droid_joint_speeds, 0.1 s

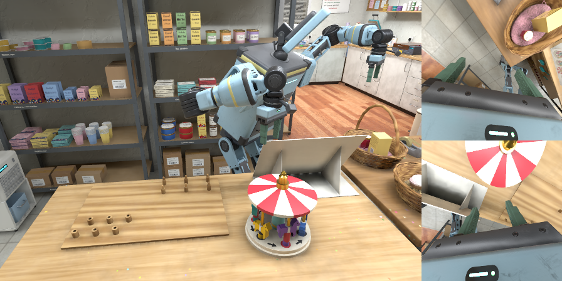R joints -19 93 65 114 -77 111 34, 356 -469 319, -2 0 -100, -8 -100 0, 60. L joints 8 124 25 102 123 -89 24, 422 418 379, 0 0 -100, 0 -100 0, 110. Torso joints 437. Base. Camera 808 -1224 727, -63 64 -44, 72 69 -2

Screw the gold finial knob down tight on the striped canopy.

done
